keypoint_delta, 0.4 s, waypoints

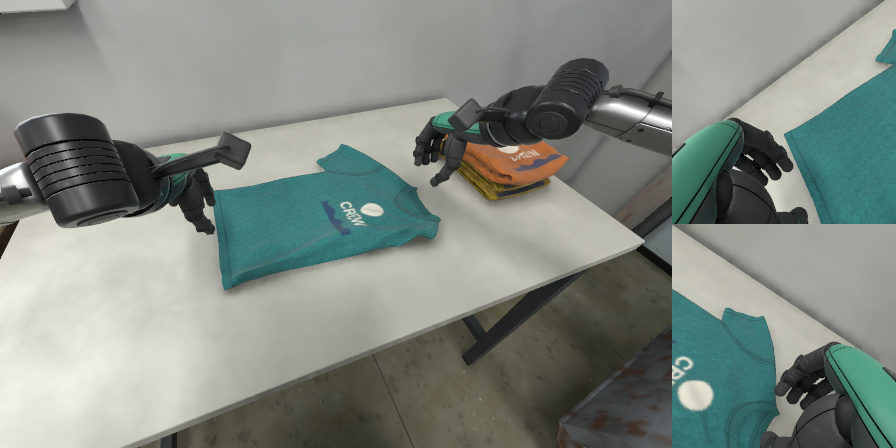R 168 306 409, -14 98 11, -31 -15 94, 35, tips 15 22 124, 21 72 125, 4 72 125, -12 72 122, -28 74 109. L -188 307 297, 4 99 15, 30 13 -94, 36, tips 15 -22 125, 21 -72 125, 4 -72 126, -12 -72 122, -28 -74 109. Base. Head -4 36. Camera 423, 1 74 67, 100 -1 0

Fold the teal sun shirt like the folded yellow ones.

R448565601503494469510511462t500500501i500500500r499500501l500500500 L484565622507495462507510473t500500500i500500501m500501500r500500501l499500501 B500500500
